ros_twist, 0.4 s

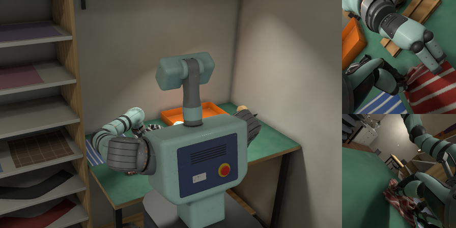R 466 -33 27, 0 44 -90, 0 90 44, 0, tips 13 46 103, 18 56 105, 4 56 104. L 546 -34 26, -4 37 -93, -8 92 38, 0, tips 13 -24 104, 18 -35 103, 4 -35 103. Base. Camera -885 624 1013, 78 -44 -44, -48 -87 2

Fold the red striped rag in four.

right_twist: {linear: {x: 0.001, y: -0.006, z: -0.010}, angular: {x: 0.00, y: -0.02, z: 0.00}}
right_gripper: {position: 0.000}
right_thumb: {thumb_x: 0.000, thumb_y: 0.000, thumb_z: 0.000}
right_index: {index_x: 0.000, index_y: 0.000, index_z: 0.000}
right_middle: {middle_x: 0.000, middle_y: 0.000, middle_z: 0.000}
left_twist: {linear: {x: 0.002, y: -0.008, z: -0.008}, angular: {x: 0.00, y: -0.02, z: -0.02}}
left_gripper: {position: 0.000}
left_thumb: {thumb_x: 0.000, thumb_y: 0.000, thumb_z: 0.000}
left_index: {index_x: 0.000, index_y: 0.000, index_z: 0.000}
left_middle: {middle_x: 0.000, middle_y: 0.000, middle_z: 0.000}
cmd_vel: {linear: {x: 0.000, y: 0.000}, angular: {z: 0.000}}
